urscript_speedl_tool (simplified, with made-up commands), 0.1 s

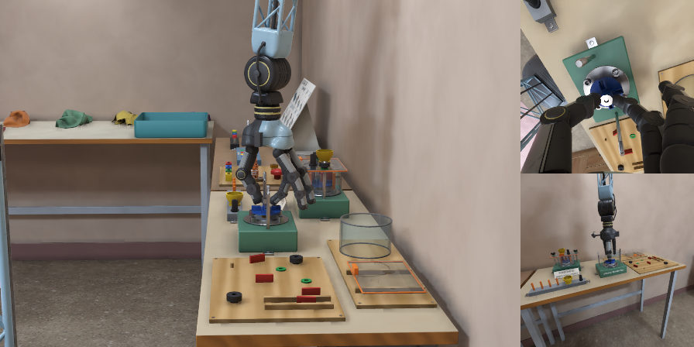R 16 383 1635, 0 100 -1, 94 0 -35, 16, tips 0 -22 175, 30 95 176, 0 17 178, -30 95 176. Camera 484, 0 20 98, 100 0 0

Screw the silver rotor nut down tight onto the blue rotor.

speedl(in_tool([0.000, 0.000, 0.000, -0.02, 0.01, 2.10]), a=5)
rq_move(253)
set_thumb([0.000, 0.000, 0.000])
set_index([0.000, 0.000, 0.000])
set_middle([0.000, 0.000, 0.000])
set_ring([0.000, 0.000, 0.000])
